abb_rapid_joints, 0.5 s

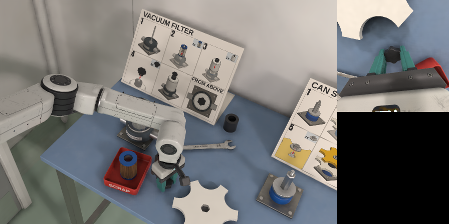R joints -9 70 97 75 -72 -79 -142, 768 -291 19, 0 0 -100, -96 30 0, 36. Torso joints 499. Camera 185 -575 1065, 60 31 -74, 51 -86 6
MoveAbsJ [-9.2,69.8,96.6,75.0,-71.9,-78.7,-141.5], vmax, fine, tool0;
g_MoveTo 36.0;
Set_torso [498.9];

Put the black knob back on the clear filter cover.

MoveAbsJ [-10.5,75.8,92.3,81.3,-76.3,-85.5,-151.3], vmax, fine, tool0;
g_MoveTo 26.0;
Set_torso [497.3];
